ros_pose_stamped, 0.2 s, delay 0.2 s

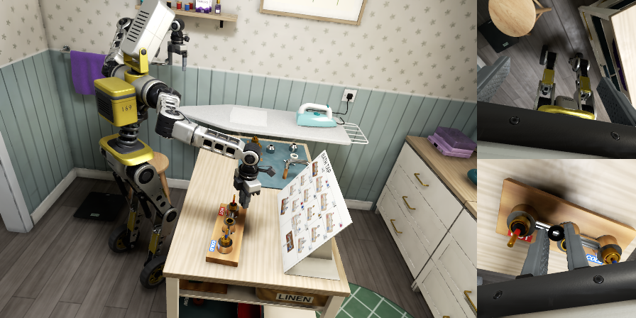R 13 -712 136, 0 0 -100, -35 -94 0, 20. L 378 143 358, 0 0 -100, 0 -100 0, 110. Base. Camera -678 -1207 852, 66 52 -53, 67 -73 11
right_pose: {position: {x: 0.0125, y: -0.7124, z: 0.1362}, orientation: {x: 0.984, y: -0.180, z: 0.002, w: 0.000}}
right_gripper: {position: 0.0201}
left_pose: {position: {x: 0.3781, y: 0.1426, z: 0.3578}, orientation: {x: 1.000, y: 0.000, z: 0.000, w: 0.000}}
left_gripper: {position: 0.1100}
base: {forward: 0.0000, left: 0.0000, turn_left: 0.000}

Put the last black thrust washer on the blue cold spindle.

right_pose: {position: {x: -0.0806, y: -0.7374, z: 0.1566}, orientation: {x: 0.984, y: -0.180, z: 0.001, w: 0.002}}
right_gripper: {position: 0.0162}
left_pose: {position: {x: 0.3779, y: 0.1426, z: 0.3579}, orientation: {x: 1.000, y: 0.000, z: 0.000, w: 0.000}}
